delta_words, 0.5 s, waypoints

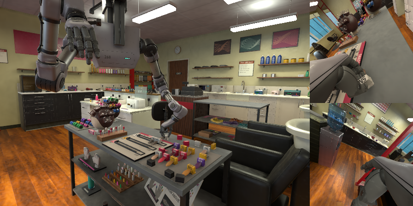R -204 -73 540, 14 99 0, 48 -7 -88, 96, tips 15 -12 123, 26 105 124, 5 106 125, -16 106 122, -40 102 103. L 92 398 1209, 0 100 0, 98 0 -17, 17, tips 15 -31 124, 22 -64 125, 5 -61 125, -11 -40 66, -27 -37 59. Base. Camera 431, 0 13 99, 100 -1 0

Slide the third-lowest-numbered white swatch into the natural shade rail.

L left 1 up 12 near 2 tipaway 0 close 17t500491498i500506500m500506499r500500499l500499500 B500500500
